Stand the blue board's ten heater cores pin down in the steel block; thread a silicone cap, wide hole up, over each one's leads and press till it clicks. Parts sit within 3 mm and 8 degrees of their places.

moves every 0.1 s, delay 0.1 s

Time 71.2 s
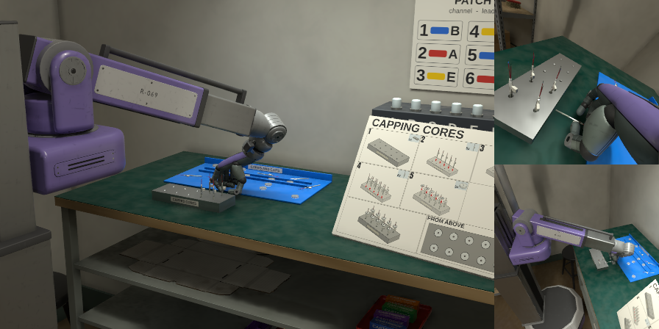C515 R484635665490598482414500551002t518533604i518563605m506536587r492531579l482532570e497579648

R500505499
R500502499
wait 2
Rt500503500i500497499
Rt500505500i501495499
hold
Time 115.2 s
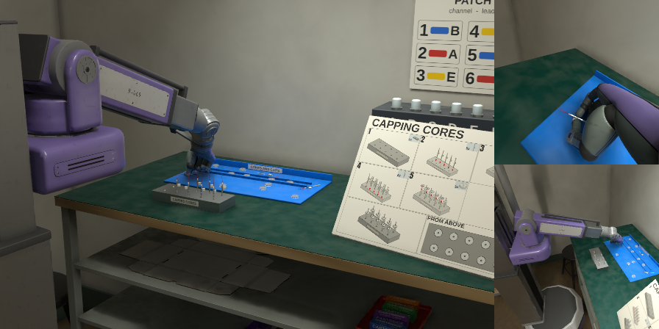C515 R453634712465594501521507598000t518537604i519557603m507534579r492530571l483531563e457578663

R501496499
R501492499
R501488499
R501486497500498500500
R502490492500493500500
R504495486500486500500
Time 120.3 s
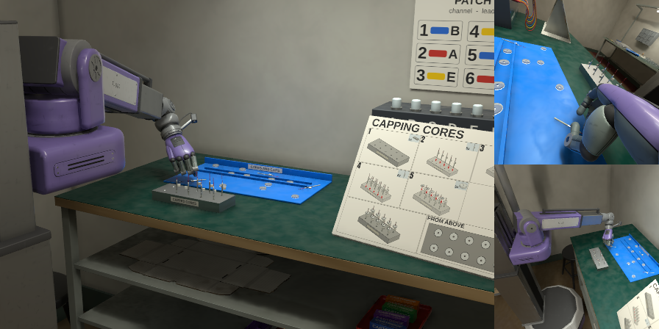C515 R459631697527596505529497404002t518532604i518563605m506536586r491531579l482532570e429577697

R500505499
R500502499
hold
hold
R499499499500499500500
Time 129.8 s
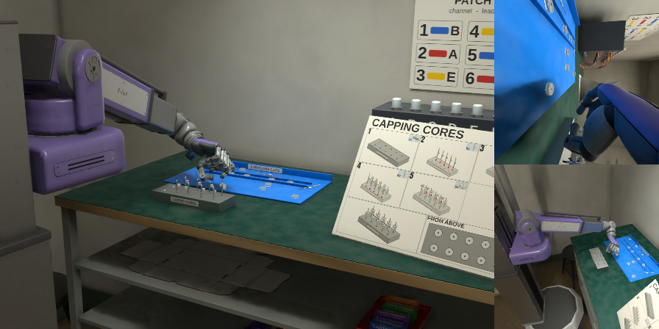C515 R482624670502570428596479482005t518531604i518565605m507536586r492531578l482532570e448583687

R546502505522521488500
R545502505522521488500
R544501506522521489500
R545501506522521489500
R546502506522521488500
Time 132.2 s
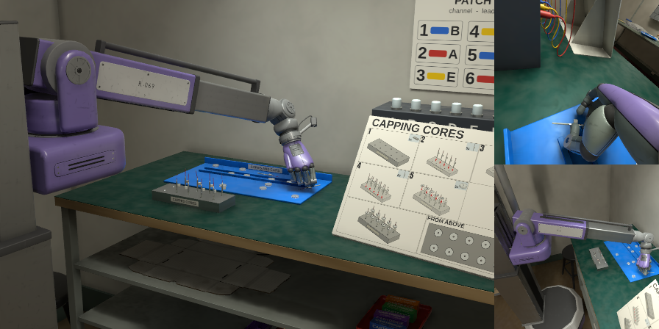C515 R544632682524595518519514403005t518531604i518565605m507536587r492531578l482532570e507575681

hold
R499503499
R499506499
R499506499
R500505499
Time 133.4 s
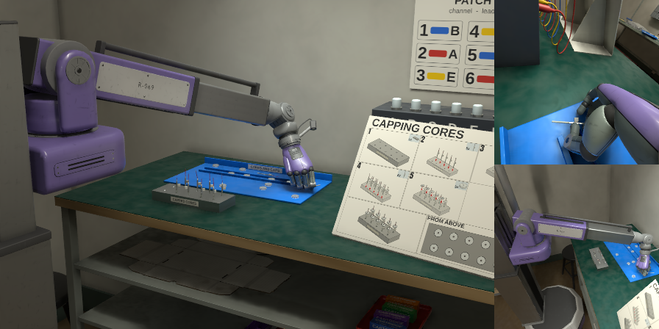C515 R544635682525595519519514403003t518532604i518563604m507536586r492531578l482532570e506577681

Rt500504500i500496500
Ri501496500
Rt500499500i501496500
Ri500499500
Rt500501498i500498498m500500498r500500498l501500499
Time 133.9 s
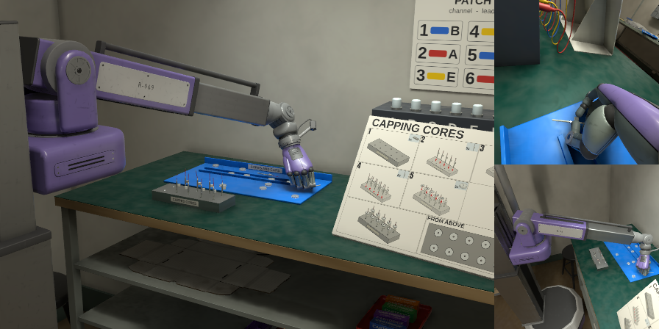C515 R544635682524595519519514403000t518535604i519557604m507536586r492531578l482532570e506578681

Rm500498496r500499496l501499497
Rt500503499i500498499m500498496l501499496
R499499499t500502500m500498496r500499496
Rm500499496r500499496l501500497
Ri501497499r500499496
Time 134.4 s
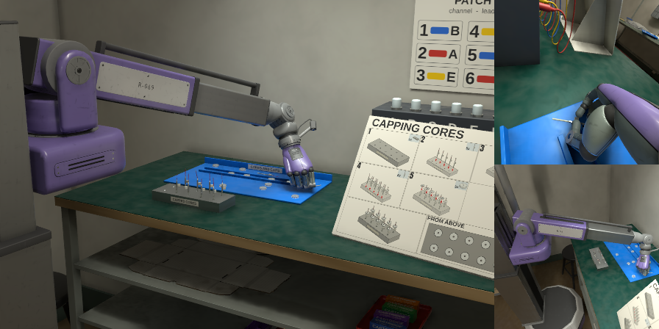C515 R544635682524595519519514403000t518536604i519558604m507534582r492530574l482531566e506577681

R500500499i501496498m500500497
Rm500500497r500500497l501500499
R500499499r500500497l501500499
R500498499m500499497r500500497l501500498
R500497499r500500497
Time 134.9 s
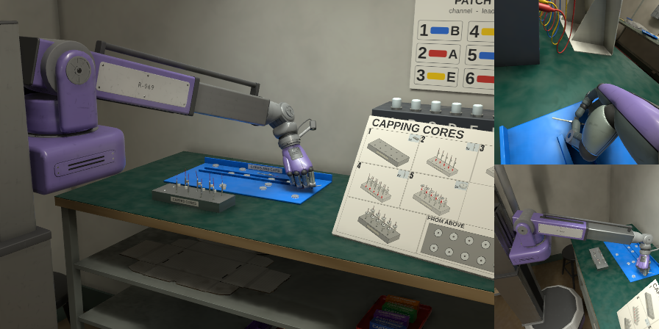C515 R544635682524595519519514403000t518536604i519557604m507534577r492530570l483531562e506577681

R500497499
R500496500t500503499i500497499
R500495499t500503499i500498499r499500498
R500495499t500503499
R500496499t500503499i500498499
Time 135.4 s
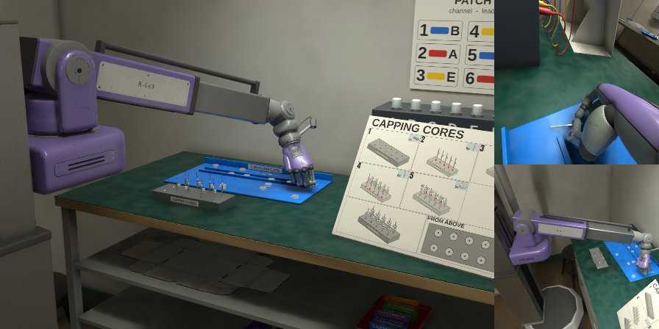C515 R544633682524595519519514403000t518540603i520553602m507533576r492529568l483531561e506576681

hold
hold
R500496499l500500501
R500492499t500501500i500500501m500501501r500501500l500500502
R500491499500498500500t500496502i499505502m500501503r500501503l500501506
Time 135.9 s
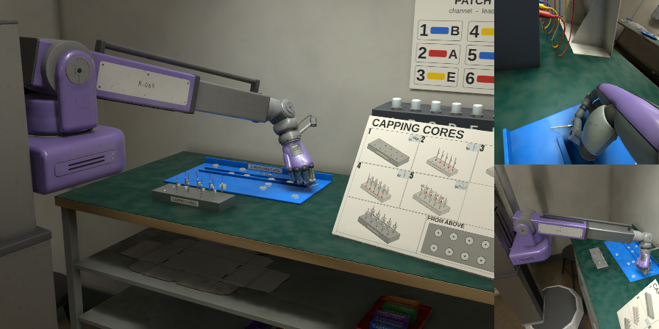C515 R544631682524595519519514403000t518540603i520553602m507533576r492530568l482531561e506574681

R499491499499495499500t499493502i498510502m500500507r500501507l500501505
R500493499497489498500t499492501i498510502m499503510r500501507
R500496500496482497500t500494500r500500505l500501502
R500498500495475497500r500501503l500501505
R500497500494471496500
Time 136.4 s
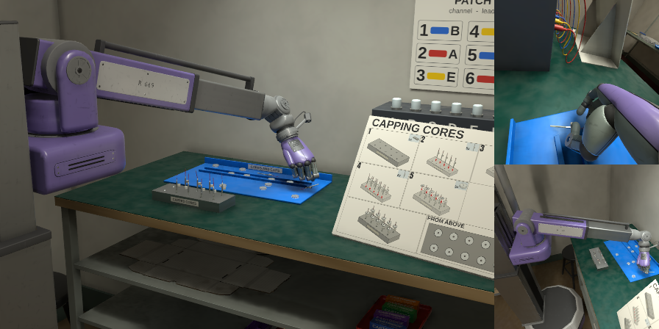C515 R544629682522595520544508411003t517532604i518564605m506536586r492531577l482532567e501573678

R500497499494471496500
R500498499494474496500
R500499500496480496500
R500502500498486497500
R500505499499493499500
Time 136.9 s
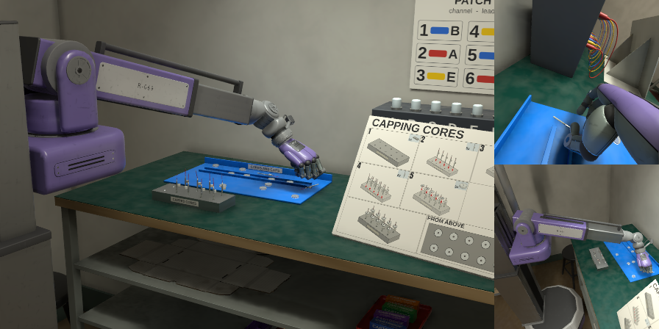C515 R544629683520596519577497437003t518532604i518564605m506536586r492532578l482532570e494575670

R500507499
R500505499
hold
hold
hold
R499502500500498500500
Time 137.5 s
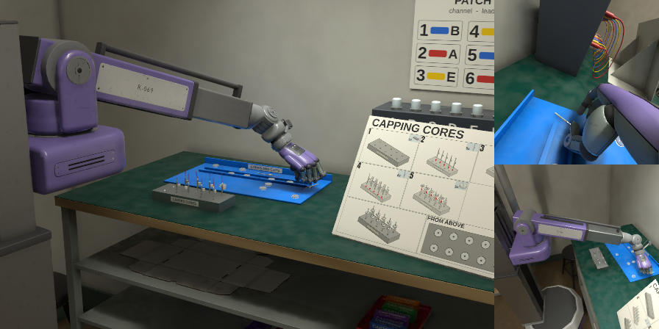C515 R544631682520596519578496438003t518532604i518564605m506536586r492532578l482532570e494577669

R498505500501497500500
R499505500501498500500
R500504499500499500500
R500503499
hold
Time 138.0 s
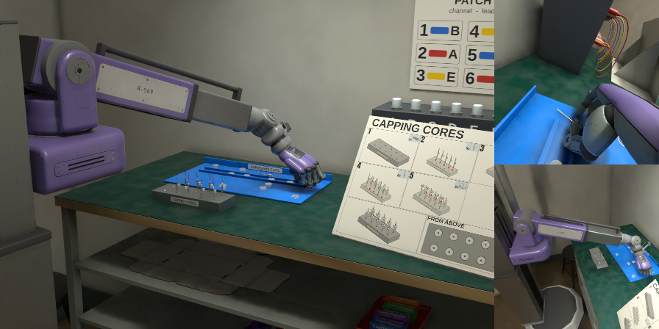C515 R544633683519596520581497441003t518532604i518564605m506536586r492532578l482532570e494579668

hold
Rt499501500i500498500
Rt500505500i501495499
hold
Ri501495499
Ri500495499
Rt499502500i500496499
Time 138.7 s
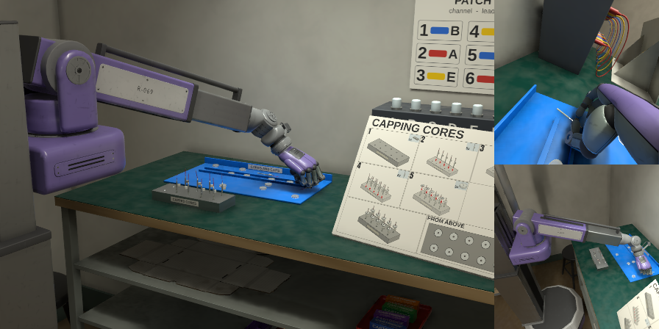C515 R544633683519596520580497441000t518536604i519558604m506536586r492532578l482532570e494579669

Rt499502500i500496499
Rt499503500i500496499
R500499499t499503500
Rt499504500
Ri500499500
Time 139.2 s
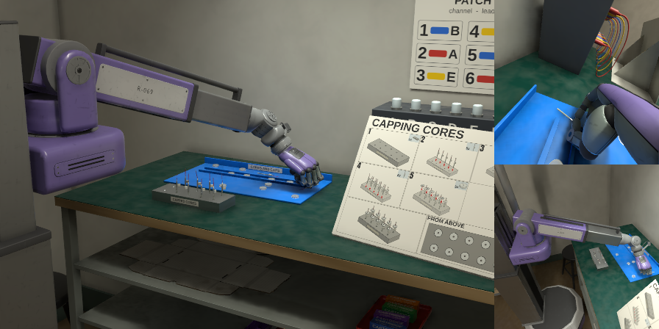C515 R544633683519596520580497441000t518540604i520553603m506536586r492532578l482532570e494579669

hold
Rt499503500
R500499499
R500497499
R500497499t500501498i501497498m500500499r500499499l501500499
R500497499m500498496r500499496l501500497
R500496499l501499496
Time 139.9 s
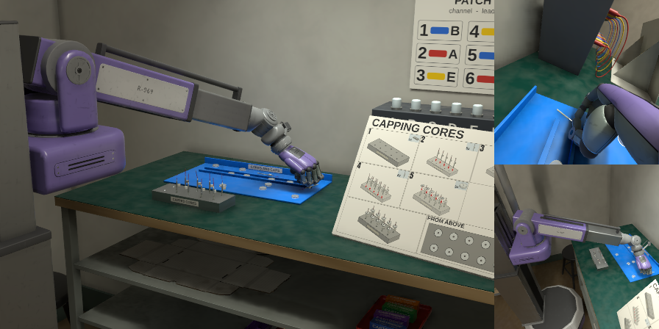C515 R544633683519596520580497441000t518541604i520553603m506536585r492531577l482532569e494579669

R500495499m501498496r500499496l501499496
R500494499m501499496r500499496l501499497
R500494500r500499496l501500498
Rm500500497
Rr500500497
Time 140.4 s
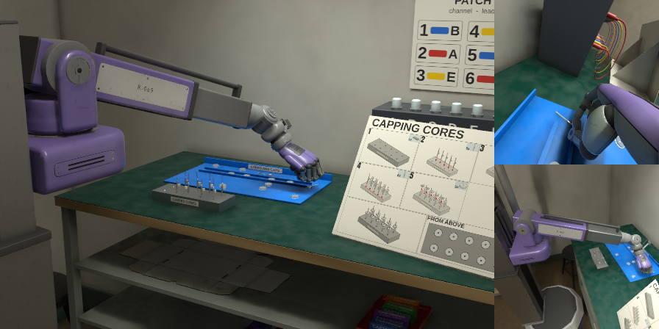C515 R544631683519596520580497441000t518540604i520552602m507534579r492530571l483531564e494577668

R499499499l501500500
hold
R500498499
R500496499t500500499i500501499m500500502r499500501l500500502
R499493500t500496500i499506501m500501506r499501503l500500504
R497491502t500493501i498509502m500502507r499501507l500500505
R493492506500500501500t500494502i498508502m499502506r500501505
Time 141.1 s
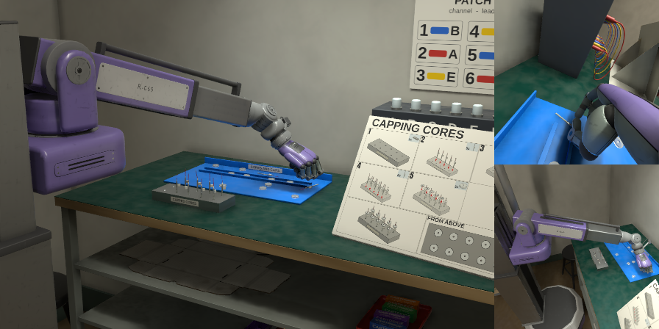C515 R543628683519596520580497441000t518537604i519557603m507535583r491531575l482531567e493575669

R484495515499501502500t500496500r500501503l500501502
R474499526498502504500l500501502
R464501536497502505500m500500501
R458501542497502506500l500501502
R458501542498502506500
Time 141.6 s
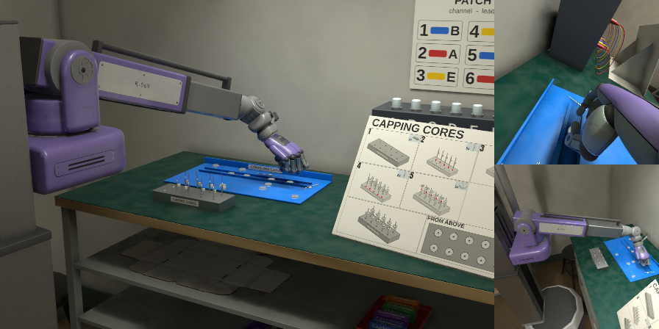C515 R528628699513598516579500438000t518534604i518562604m506536587r491532578l482532569e484573685

R461501539498502506500
R470503529498501505500
R481504519499501503500
R491506509
R497507502500500501500
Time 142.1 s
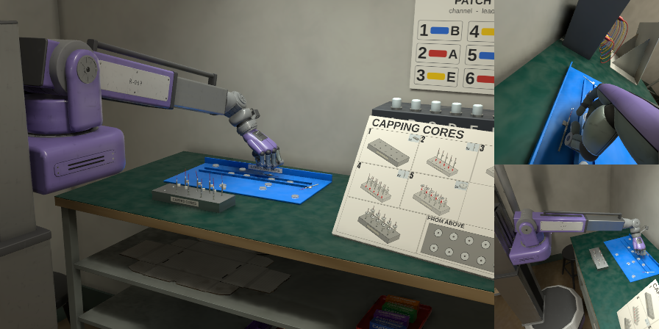C515 R514630713507599513577503436000t518534604i518562604m506536587r491532578l482532570e475574700

hold
R500501498
hold
hold
R503498501
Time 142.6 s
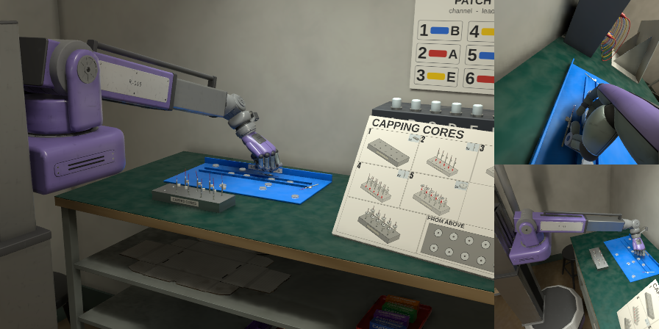C515 R514632713506599513577503436000t518534604i518562604m506536587r491532578l482532570e475575700

R504498504500499500500
R505499505
R504500504
R503504502
R501508500
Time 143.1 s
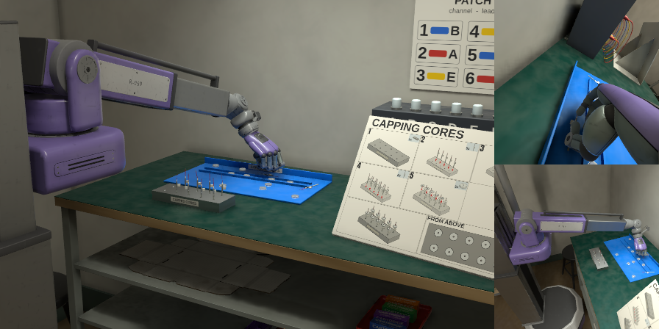C515 R516632715506599513578503437000t518534604i518562604m506536587r491532578l482532570e477576702

R500508499
R500506498
hold
R500500499
Ri500501501
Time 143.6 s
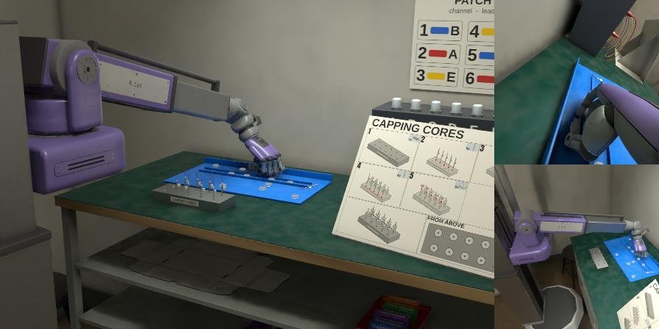C515 R516635715506599513578503437000t518534604i519561604m506536587r491532578l482532570e477578702

hold
hold
R500500499
R500501499
Ri499501501
Ri499502502
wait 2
Rt500503500i500498500
Rt500505501i501496500
Rt500505500
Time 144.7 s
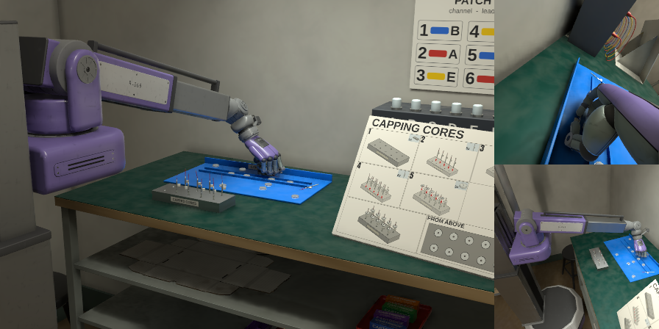C515 R516635715506599513578503437000t518535604i519561604m506536587r491532578l482532570e477578702

Ri501496499
Ri500496499
Ri500496499
Rt500499500i500499500m500500499
Rt500500499i500498499m500499496r500499496l501500497
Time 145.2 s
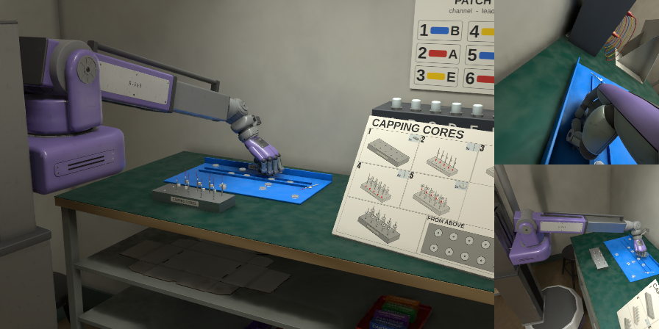C515 R516635715506599513578503437000t518538603i519555603m506536586r491532578l482532570e477578702

R500500499t500501499m500498496l501499496
R500498499t500503499i500497499m500498496r500499496
R500497499m500498496r500499496l501499496
R500497499t500503499m500498496r500499496
R500497499t500504498i501497498m500499496r500499496l501500497
Rm500499496r500499496l501500498
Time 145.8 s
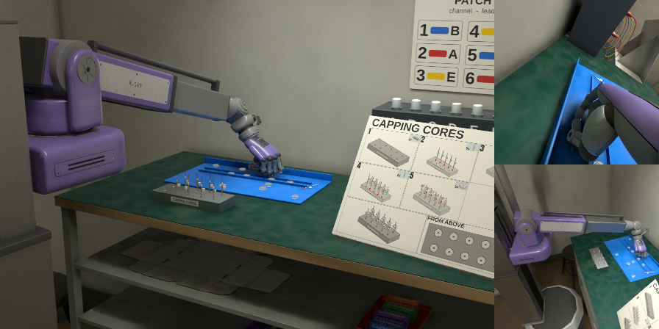C515 R516635715506599513578503437000t518538604i519555603m506533580r492530572l483531564e477578702

hold
Rm500500497r500500496l501500499
Rt500503498i500498499m500501499r500500498l501500500
R500497499m500501500l500501501
R500494499m500500502
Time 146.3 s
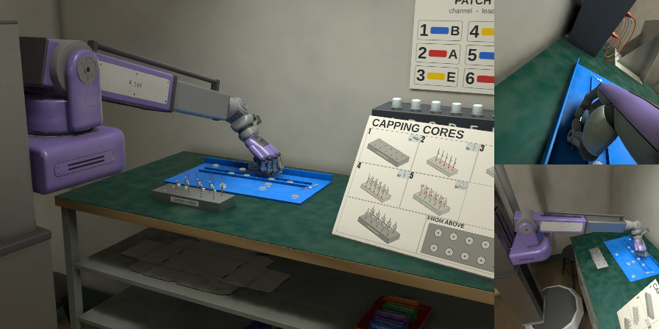C515 R516635715506599513578503437000t517538604i520555603m506533576r492530569l483531561e477577702

R500490498r499500500l500501502
R499486497
R496487492
R490492484500502500500
R483496473500509500500
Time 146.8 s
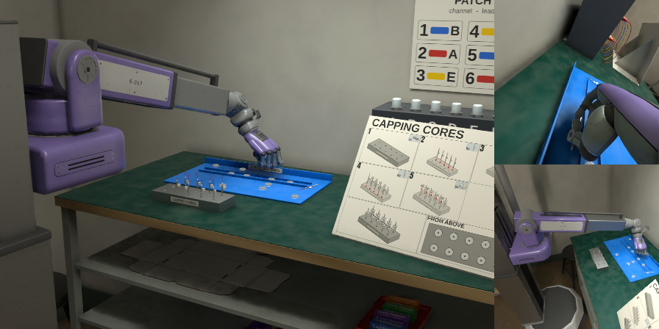C515 R515629713506599513577503437000t517538604i520555603m506533578r491530570l482531562e475573699

R476499462500517500500
R474501460500522500500
R477502465500525501500
R484506476500520501500
R492511487500512501500
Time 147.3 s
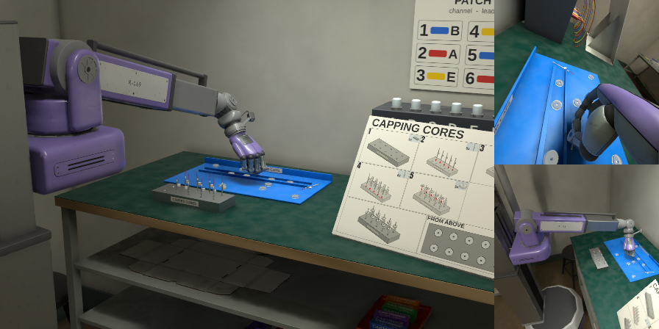C515 R503630696510599511552504414000t517538604i520555603m506533578r491530570l482531562e469573690

R497511494t501503498r500500499l501500501
R499509498499502500500
R500505499m500501500
R500501499
hold
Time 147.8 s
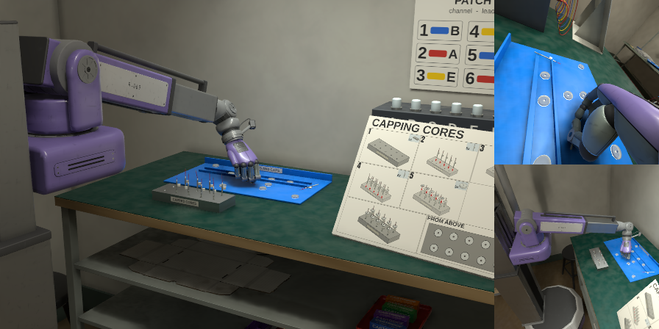C515 R502635693511599509545503411000t518538604i520555603m506533578r492530570l482531562e469577691

hold
hold
Rt500502499i500499500r500500499
R500498499t499500500i500501500r499500500l499500500
R500494499t500499500r499500500l499500500
R500492499500499500500i500501500r500500499l501500500
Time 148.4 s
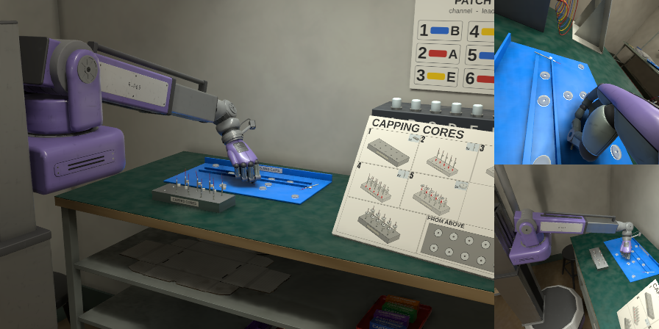C515 R502634693511599509545503411000t517538604i520555604m506534578r491530570l482531562e469576691

R500492499501496500500t500496501i499504501m500501503r501500502l501500502
R500493499501491500500t500494501i499507501m500501505r501500504l501501502
R500495499502483499500m500501506r500500505l500501502
R500497498502476498500t500498500m500501505r500501503l500501502
R500498498503470497500m500501503r499502504l500501505
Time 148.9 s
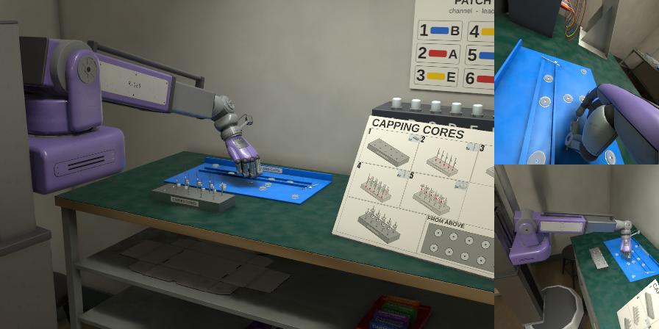C515 R502631693510599513561505421001t517532605i519562604m506535583r492530574l482532564e465574684

R500498498503467497500m500501503l500500506
R500498498503466497500
R501497499503465497500r500500501
R501497498503465497500
R501498498504466497500
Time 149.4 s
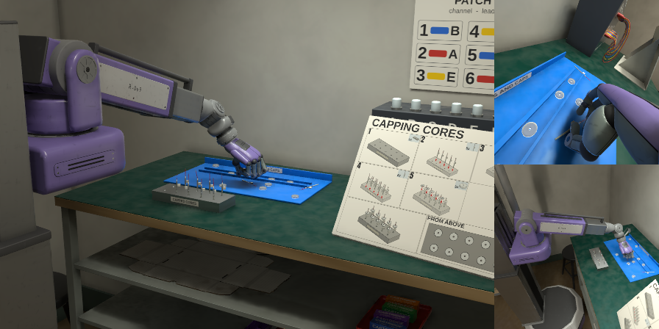C515 R502630694503598521596503471002t517533604i519563604m507536587r491532579l482532570e460573665

R501498499504466498500
R500498499503465498500
R500498499503467498500
R501498499504469498500
R502499499504475498500
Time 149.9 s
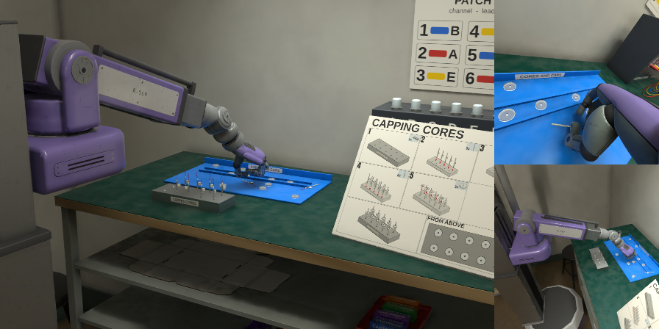C515 R501630694492597525595499532002t517533604i519563604m507536587r491531579l482532570e466574649

R502501499503482498500
R501505499501490499500
R500507500
R500505500
R500502499
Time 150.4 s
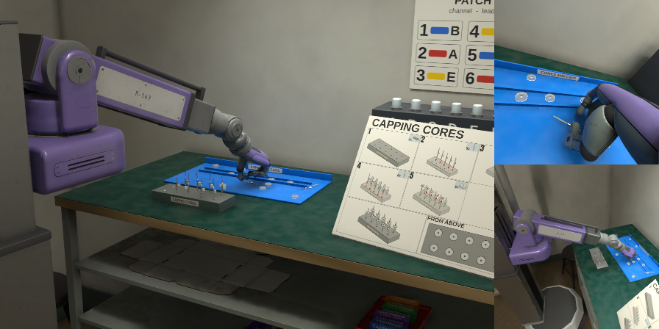C515 R501632694489596525585496553002t517533604i519563604m507536587r491531579l482532570e470577646

hold
hold
R500503499
R501506498
R501506498
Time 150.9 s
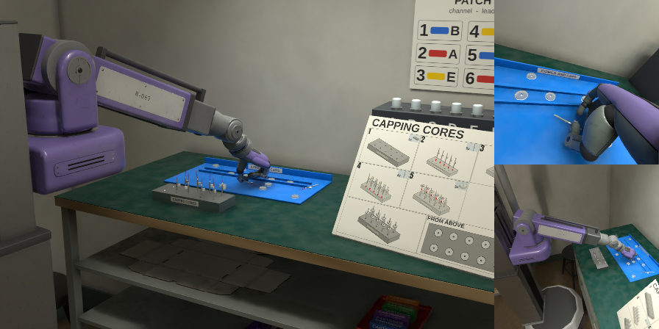C515 R501633693489596525585496553002t517533604i519563604m507536587r491531579l482532570e470578646

R500504499
R500502499
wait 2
Rt500501500i500499500
Rt500505500i500496499
hold
